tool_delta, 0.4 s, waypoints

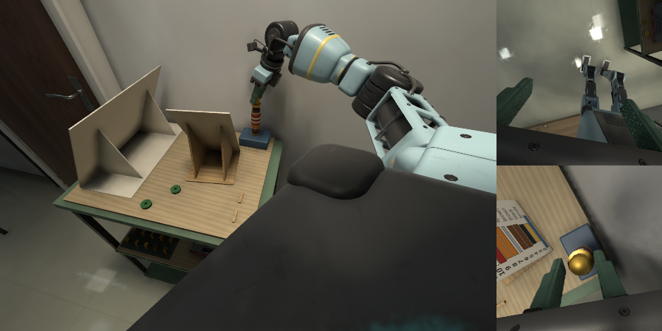R 29 343 671, -30 94 18, 51 0 86, 36. L -311 167 -113, 0 100 0, 70 0 72, 110. Base. Head -46 46. Camera 555, 0 71 70, 100 0 0

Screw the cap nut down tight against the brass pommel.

R500500500499500504481 L500500500
